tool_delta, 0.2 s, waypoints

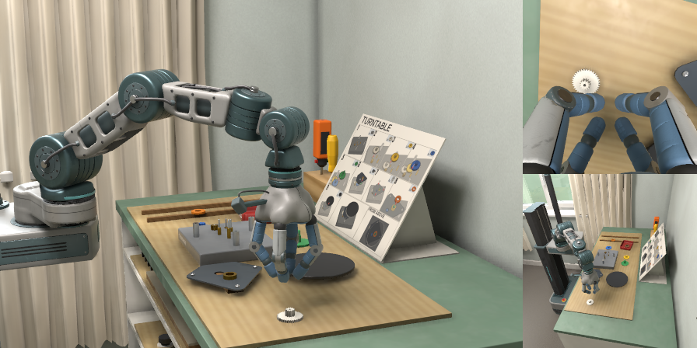R 35 492 1441, 0 100 1, 24 0 97, 26, tips 0 -22 157, 22 0 157, 0 22 158, -22 0 157. Base. Camera 578, 0 21 98, 100 2 0

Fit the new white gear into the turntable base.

R488465507501499500499i500500500m500500499r500500500 B500500500
